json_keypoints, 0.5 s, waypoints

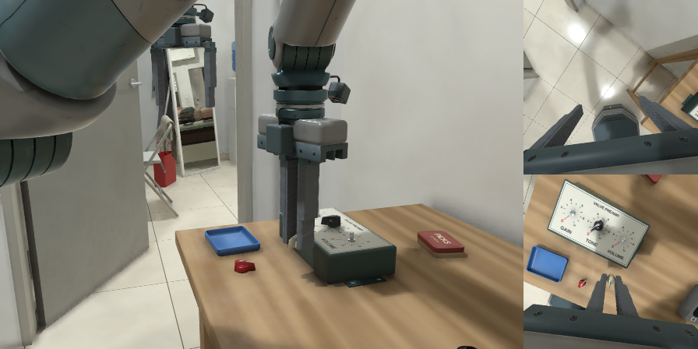R 350 -441 848, 0 0 -100, -45 -89 0, 19. L 651 -33 1003, 0 0 -100, 0 -100 0, 128. Camera -189 -660 1074, 87 44 -23, 45 -89 0
{"right": {"points": [350.3, -441.2, 967.7, 358.9, -424.0, 847.6, 341.3, -458.7, 847.7]}, "left": {"points": [650.9, -33.0, 1123.3, 650.7, -106.8, 1003.2, 650.5, 41.2, 1003.4]}}

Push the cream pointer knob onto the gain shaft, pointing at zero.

{"right": {"points": [464.1, -419.9, 997.5, 472.9, -415.3, 877.5, 455.1, -424.5, 877.5]}, "left": {"points": [651.2, -33.2, 1123.0, 651.1, -107.1, 1003.0, 651.0, 40.9, 1003.1]}}
